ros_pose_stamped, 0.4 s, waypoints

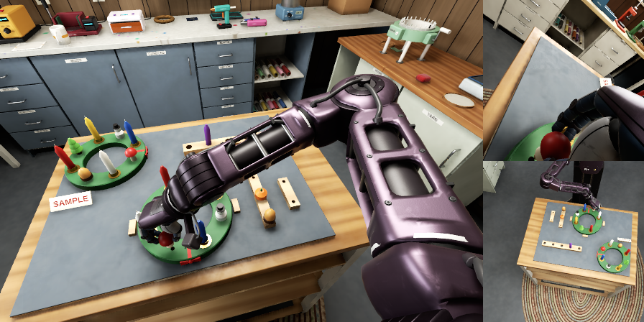R 376 47 961, 0 -1 -100, 39 92 -1, 25, tips 13 20 104, 21 57 105, 5 58 105, -9 36 47, -19 35 43. Base. Head -20 46. Camera 127 -29 1401, 65 -23 -72, -33 -94 0
pose: {position: {x: 0.3764, y: 0.0466, z: 0.9610}, orientation: {x: 0.200, y: 0.980, z: -0.003, w: 0.000}}
gripper: {position: 0.0251}
thumb: {thumb_x: 0.0129, thumb_y: 0.0198, thumb_z: 0.1043}
index: {index_x: 0.0205, index_y: 0.0571, index_z: 0.1051}
middle: {middle_x: 0.0048, middle_y: 0.0579, middle_z: 0.1050}
ring: {ring_x: -0.0089, ring_y: 0.0356, ring_z: 0.0467}
little: {little_x: -0.0185, little_y: 0.0352, little_z: 0.0426}
base: {forward: 0.0000, left: 0.0000, turn_left: 0.000}
head: {pan: -0.341, tilt: 0.803}

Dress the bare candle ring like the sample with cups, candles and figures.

pose: {position: {x: 0.3764, y: 0.0462, z: 0.9572}, orientation: {x: 0.200, y: 0.980, z: -0.002, w: 0.001}}
gripper: {position: 0.0102}
thumb: {thumb_x: 0.0147, thumb_y: 0.0444, thumb_z: 0.0957}
index: {index_x: 0.0179, index_y: 0.0450, index_z: 0.1022}
middle: {middle_x: 0.0045, middle_y: 0.0457, middle_z: 0.1010}
ring: {ring_x: -0.0091, ring_y: 0.0358, ring_z: 0.0465}
little: {little_x: -0.0182, little_y: 0.0352, little_z: 0.0425}
